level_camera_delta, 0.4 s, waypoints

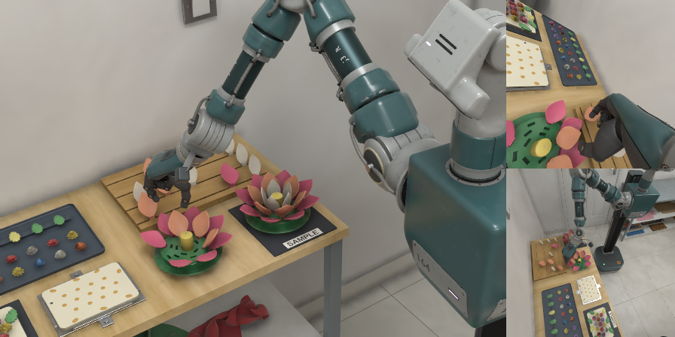R -219 938 1251, 1 99 13, -95 -4 32, 31, tips 15 15 124, 15 78 125, 7 43 74, -10 40 66, -22 39 59. Base. Camera 1035, -3 57 82, 100 5 0

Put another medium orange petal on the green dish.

R465498530497433499501t500501500i500500500m500500500r500500500l500501500 B500500500
